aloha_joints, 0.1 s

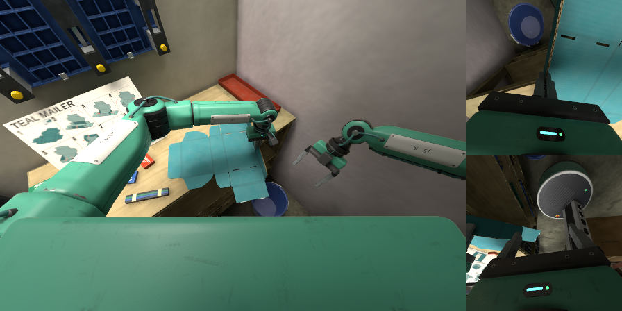R joints 72 75 -93 121 -74 67 -92, 391 -285 115, -24 45 -86, -77 -63 -11, 100. L joints 75 1 -95 77 -104 82 -92, 554 -115 63, -1 1 -100, -18 98 1, 2. Torso joints 680. Base. Head 0 57. Camera 124 -3 657, 54 0 -84, 0 -100 0
[1.305, 0.020, -1.661, 1.346, -1.809, 1.430, -1.600, 0.02, 1.253, 1.302, -1.630, 2.115, -1.300, 1.161, -1.613, 0.91, 0.680, 0.000, 0.000, 0.000, -0.003, 0.999]

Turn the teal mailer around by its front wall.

[1.302, -0.030, -1.639, 1.202, -1.806, 1.419, -1.524, 0.00, 1.188, 1.316, -1.644, 2.210, -1.392, 0.986, -1.533, 0.91, 0.680, 0.000, 0.000, 0.000, -0.003, 0.999]
